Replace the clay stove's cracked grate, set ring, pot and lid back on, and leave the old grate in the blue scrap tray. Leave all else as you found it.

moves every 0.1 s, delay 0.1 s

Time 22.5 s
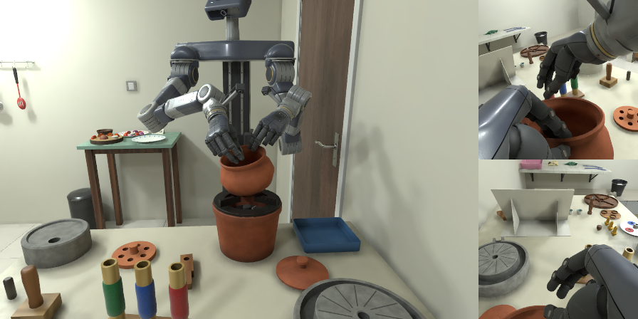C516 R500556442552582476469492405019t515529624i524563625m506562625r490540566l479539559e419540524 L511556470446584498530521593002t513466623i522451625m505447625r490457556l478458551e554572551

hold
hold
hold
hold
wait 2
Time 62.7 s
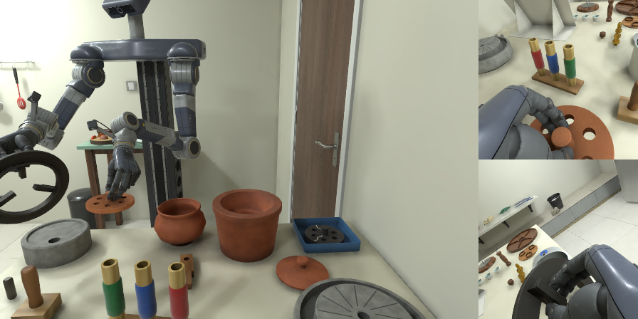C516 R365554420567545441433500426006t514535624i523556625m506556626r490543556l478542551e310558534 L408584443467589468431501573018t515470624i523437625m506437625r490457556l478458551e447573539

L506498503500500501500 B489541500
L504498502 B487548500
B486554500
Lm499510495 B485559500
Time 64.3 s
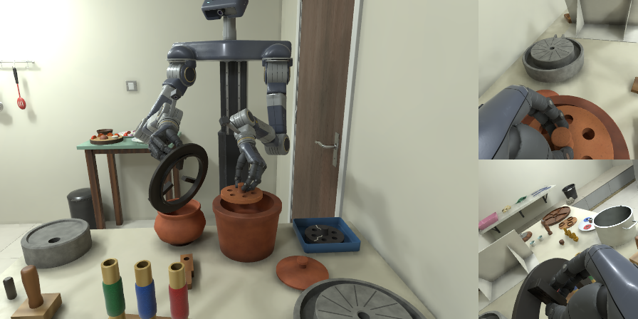C516 R461554435566545440433500426007t514535624i523556625m505556626r490543556l478542551e404558548 L504583458466588468431500573018t515470624i523437625m505437625r490457556l478458551e540573553

hold
Lt500484495
hold
hold
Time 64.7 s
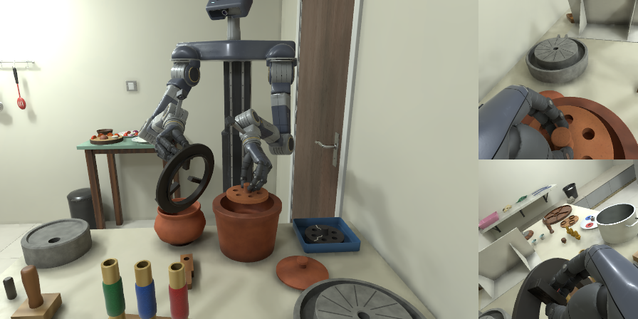C516 R464554435566545441433500426007t514535624i523556625m505556626r490543556l478542551e408558548 L506584458466588468431500573018t515470624i523437625m505437625r490457556l478458551e545573554

hold
L504498502
hold
hold
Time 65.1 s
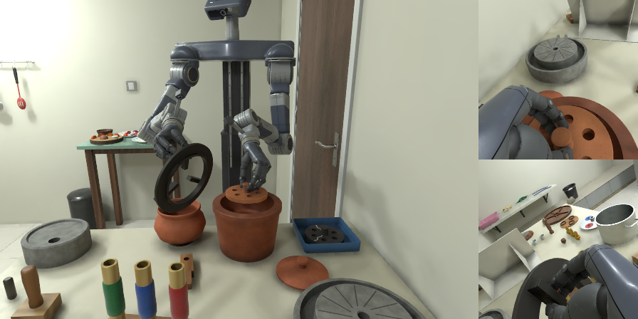C516 R464554435566545441433500425007t514535624i523556625m505556626r490543556l478542551e408558549 L506583458466588468431500573018t514470624i523437625m505437625r490457556l478458551e544573554

hold
hold
L500507501501500499500
L500517499502500498500
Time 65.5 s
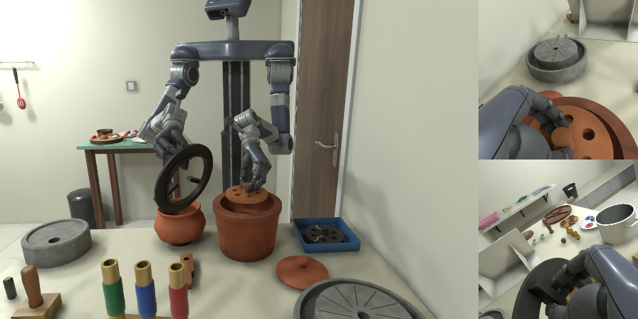C516 R463554435566545441433500426006t514535624i523556625m505556626r490543556l478542551e408558548 L506584458466588468431500573018t514470624i523437625m505437625r490457556l478458551e545573554

L500523499
L500524500500500499500
L500523502
L500520502
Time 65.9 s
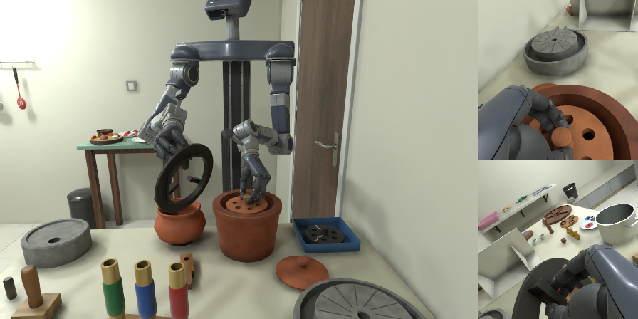C516 R463554435566545441433500426006t514535624i523556625m505556626r490543556l478542551e408558548 L506595457468590470431500573018t514470624i523437625m505437625r490457556l478458551e545574556

L501517502500500500500
L501513502t500488497i500505499m500507497
L501506502t500496499i500502499m500503499
Lt500501500i500499500m500499500
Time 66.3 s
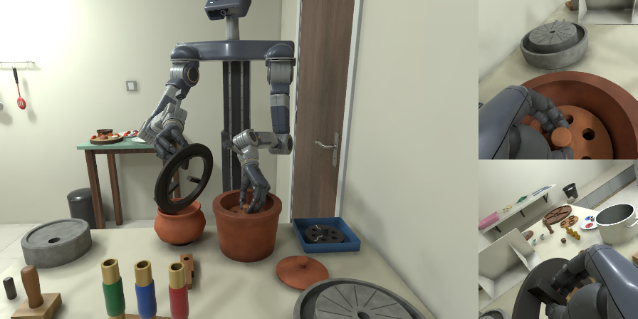C516 R463554435566545441433500426006t514535624i523556625m505556626r490543556l478542551e408558548 L506602457468590470431500573018t514470624i524437625m505437625r490457556l478458551e545574558

Lt500502500i500498500m500498500
Lt500503500i500497500m500497500
Lt500504500i500496500m500496500
hold
Lm500497500r500501502l500500503
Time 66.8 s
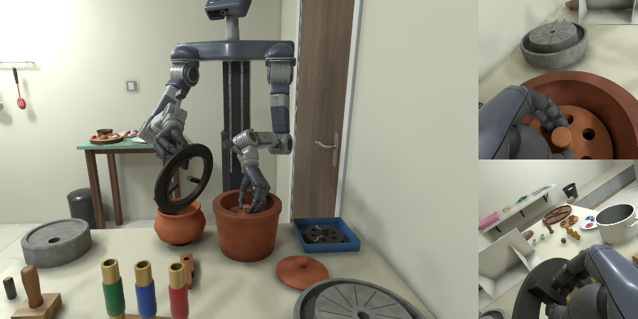C516 R463554435566545441433500426006t514535624i523556625m505556626r490543556l478542551e408558548 L506602457468590470431500573027t514475624i524432625m505433625r490457556l478458551e545574558

Li500499500m501498500r500502506l501502505
Li500499500r500502504l501503506
Lr500502506
Lr500501505l500500502
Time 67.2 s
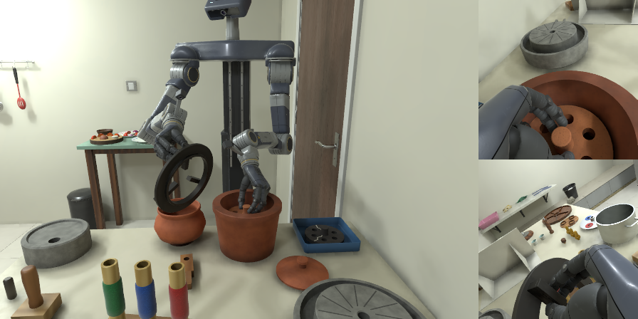C516 R463554435566545441433500426006t514535624i523556625m505556626r490543556l478542551e408558548 L506602457468590470431500573030t514476624i524431625m506430625r490459561l479460557e545574558

Ll500500502
hold
Lr500500501
R502497504 L500497501t501504500i500496500m500496500
R508496511500498500500 L500487501
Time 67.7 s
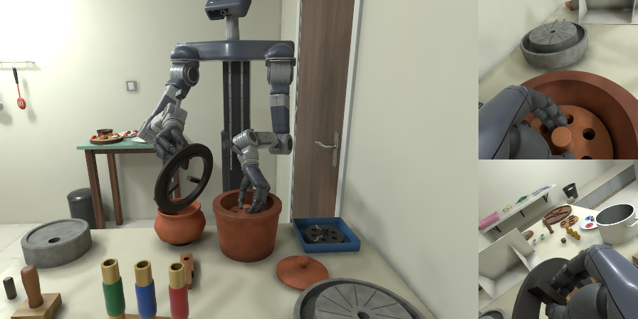C516 R463554435566545441433500426006t514535624i523556625m505556626r490543556l478542551e408558548 L506602457468590470431500573030t514476624i524431625m506430625r490460565l478461559e545574558

R516495520500496500500 L502476501t500499500i499500500m500501500
R525493530500493500500 L507467502500501500500t500492499i500504500m500505500
R531492537500491500500e501507511 L515465503500503501500t500497500i500503500m500503500
R534491541500491500500e502507511 L532477505499508503500t500495500i500502500m500502500
